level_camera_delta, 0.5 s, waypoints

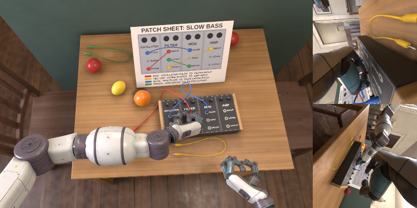R 310 985 155, 24 34 91, -97 0 25, 12, tips 24 36 134, 26 81 136, 9 54 92. L 139 1077 364, 9 49 87, -99 0 11, 0, tips 23 -45 133, 27 -68 137, 9 -56 79. Base. Camera 1154, 0 94 35, 100 0 0

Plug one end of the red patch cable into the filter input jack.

R500500501500500500499t500500500i500500500m500500500 L499498500499500501500t505479488i505522484m500500500 B500500500
